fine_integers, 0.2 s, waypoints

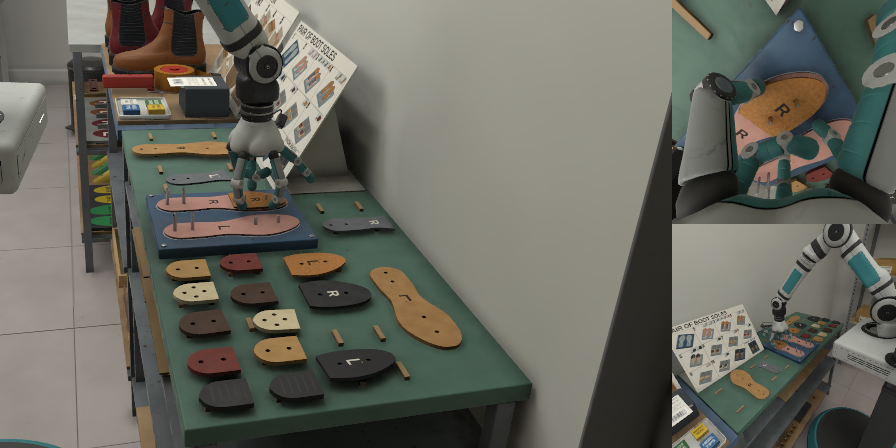R 536 157 42, 1 -1 -100, 3 -100 1, 79, tips 0 -47 147, 112 -36 129, 28 39 147, -27 38 147, 20 7 94. Base. Camera 393 -1233 641, 19 89 -42, 98 -18 8
53605,15717,4206,31328,534,214,7872,0,-4717,14686,11188,-3644,12911,2786,3869,14713,-2748,3842,14665,2012,667,9359,0,0,0

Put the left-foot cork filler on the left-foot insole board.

53631,15578,4995,31364,389,193,7825,0,-4742,14681,11199,-3666,12896,2789,3852,14720,-2816,3870,14661,2027,675,9390,-30,-55,0
